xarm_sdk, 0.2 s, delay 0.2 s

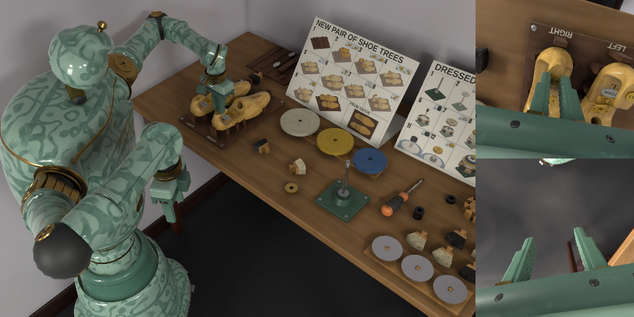R 338 -186 1120, -1 0 -100, 7 100 0, 53. L 345 363 967, 0 -1 -100, -80 60 0, 14. Base. Camera 624 -868 1982, -13 70 -71, 99 13 -6
right.set_servo_cartesian([338.1, -185.6, 1119.7, 180.0, -0.6, 175.7])
right.set_gripper_position(407)
left.set_servo_cartesian([345.1, 363.0, 966.7, -179.8, -0.2, -127.2])
left.set_gripper_position(104)
base.move(0.0, 0.0, 0.0)

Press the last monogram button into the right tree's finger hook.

right.set_servo_cartesian([338.0, -185.7, 1119.6, 180.0, -0.6, 175.7])
left.set_servo_cartesian([344.2, 362.1, 965.2, -179.5, -0.5, -127.2])
left.set_gripper_position(220)
base.move(-0.1, 0.0, 0.0)
